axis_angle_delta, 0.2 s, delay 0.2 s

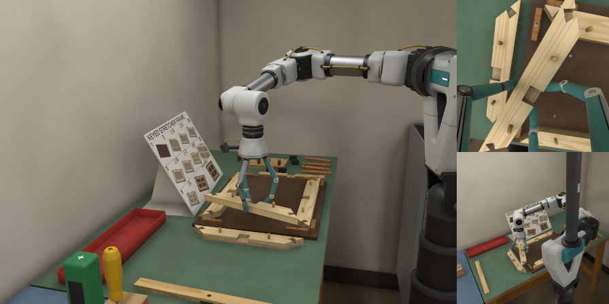R 509 -77 80, -1 1 -100, -50 -87 -1, 48, tips 0 -37 199, 23 15 198, -23 15 198. Base. Camera 446 1044 556, 11 -96 -27, -99 -11 -2

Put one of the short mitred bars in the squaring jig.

position: -0.5 -1.9 -1.8; rotation: 0.01 0.00 1.00 19.6; gripper: 3.3; thumb: 0.0 1.6 -0.3; index: 0.0 -1.0 -0.2; middle: 0.0 -1.0 -0.2
base: 0.0 0.0 0.0
